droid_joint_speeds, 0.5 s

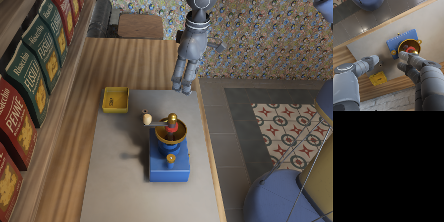R joints 135 35 -123 107 -75 33 111, 725 -220 307, 0 0 -100, 71 70 0, 47, tips 0 -36 176, 15 34 178, -15 34 178. Torso joints 592. Camera 1049 344 843, -29 -63 -72, -93 36 7

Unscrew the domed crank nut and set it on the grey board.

[0.00, -0.12, -0.08, -0.09, 0.10, 0.04, 0.45, 0.66, 0.000, 0.000, 0.000, 0.000, 0.000, 0.000, 0.000, 0.000, 0.000, -0.001]
